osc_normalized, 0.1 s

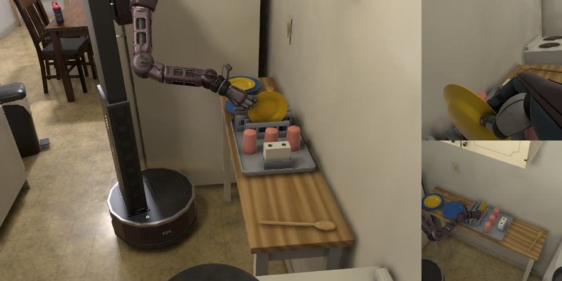R 346 -595 176, 81 -13 -57, -9 -99 9, 0, tips 13 31 103, 18 42 105, 4 41 103, -10 39 102, -23 41 92. Base. Camera -336 -1769 871, 32 78 -54, 91 -41 -4

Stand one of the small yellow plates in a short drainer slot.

[-0.001, -0.002, -0.055, 0.000, 0.000, 0.000, 1.00, 0.000, 0.000, 0.000, 0.000, 0.000, 0.000, 0.000, 0.000, 0.000, 0.000, 0.000, 0.000, 0.000, 0.000, 0.000, 0.000, 0.000, 0.000]
